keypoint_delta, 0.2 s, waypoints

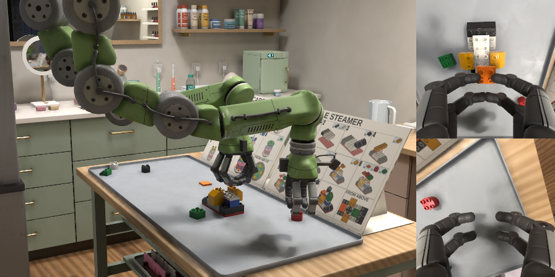R 224 450 1221, -1 100 0, 3 0 -100, 31, tips 18 -24 131, 18 24 131, -18 24 130, -18 -24 131. L 76 438 1403, 0 100 0, 89 0 46, 16, tips 18 16 132, 18 -16 131, -18 -6 130, -18 6 130. Base. Camera 1348, 0 21 98, 100 0 0

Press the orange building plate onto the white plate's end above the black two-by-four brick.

R499500500501499496501499505t500500500i500500500m500500500r500500500 L501506487487500493514500504t500489494i500515492m500512491r500488491 B500500500
